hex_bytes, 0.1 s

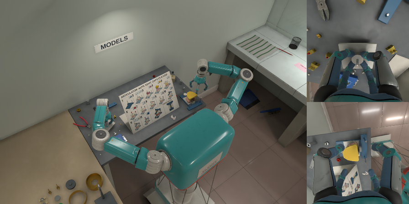R 347 1309 1243, 1 100 0, -30 0 -95, 84, tips 0 -49 123, 49 0 123, 0 49 123, -49 0 123. L -305 1428 1000, 0 100 0, -21 0 98, 22, tips 0 18 123, 19 0 123, 0 -18 123, -17 0 123. Base. Camera 1474, 1 77 64, 100 -2 0

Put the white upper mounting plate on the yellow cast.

80080080080080080054D8008008008008008008008008008008008007A776776E80180593CEFB800800800800800800800800800800800800800800800
